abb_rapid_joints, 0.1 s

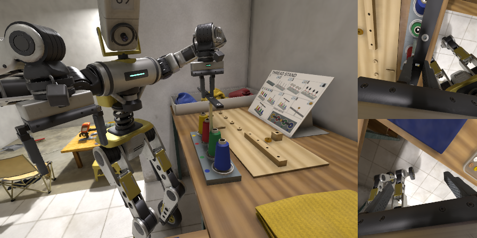R joints 146 84 -127 125 -75 102 -139, 310 -347 1037, 0 0 -100, 0 -100 0, 110. L joints 118 37 -99 113 -67 88 27, 372 109 1059, 1 -3 -100, -73 -68 1, 21. Torso joints 397. Base. Camera 681 -445 1208, -60 72 -35, 79 61 -9
T_ROB_R: MoveAbsJ [145.7,84.3,-127.2,125.4,-75.3,102.0,-139.1], vmax, fine, tool0;
T_ROB_R: g_MoveTo 110.0;
T_ROB_L: MoveAbsJ [117.7,37.2,-98.6,113.1,-67.0,87.6,26.9], vmax, fine, tool0;
T_ROB_L: g_MoveTo 21.1;
Set_torso [396.7];
Set_base [0.0,0.0,0.0];

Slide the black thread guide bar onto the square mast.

T_ROB_L: MoveAbsJ [116.7,38.1,-99.2,113.0,-69.1,86.6,25.8], vmax, fine, tool0;
T_ROB_L: g_MoveTo 0.0;
Set_base [-0.1,0.0,0.0];
